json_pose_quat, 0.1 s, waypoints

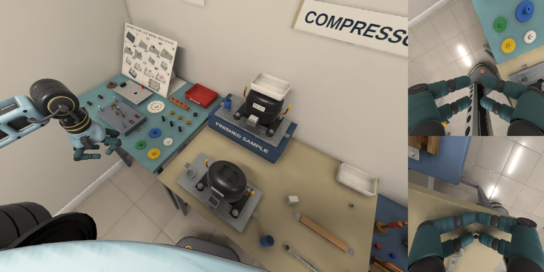R 115 -446 793, 0 1 -100, -100 7 0, 0, tips 19 -6 108, 19 7 108, -19 11 108, -19 -12 108. L 317 387 1037, 0 0 -100, 63 -77 0, 14, tips 19 15 109, 19 -15 109, -19 -15 109, -19 15 109. Base. Camera 123 16 1493, 58 13 -80, 22 -97 0
{"right": {"position": [0.115, -0.446, 0.793], "rotation": [0.002, -0.683, 0.731, 0.004], "gripper": 0.000, "thumb": [0.019, -0.006, 0.108], "index": [0.019, 0.007, 0.108], "middle": [-0.019, 0.011, 0.108], "ring": [-0.019, -0.012, 0.108]}, "left": {"position": [0.317, 0.387, 1.037], "rotation": [0.002, -0.942, -0.337, 0.001], "gripper": 0.014, "thumb": [0.019, 0.015, 0.109], "index": [0.019, -0.015, 0.109], "middle": [-0.019, -0.015, 0.109], "ring": [-0.019, 0.015, 0.109]}, "base": [0.000, 0.000, 0.000]}

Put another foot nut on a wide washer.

{"right": {"position": [0.115, -0.446, 0.799], "rotation": [0.001, -0.681, 0.733, 0.000], "thumb": [0.019, -0.005, 0.107], "index": [0.019, 0.004, 0.107], "middle": [-0.019, 0.008, 0.106], "ring": [-0.019, -0.008, 0.106]}, "left": {"position": [0.317, 0.388, 1.036], "ring": [-0.019, 0.015, 0.110]}, "base": [0.000, 0.000, -0.001]}
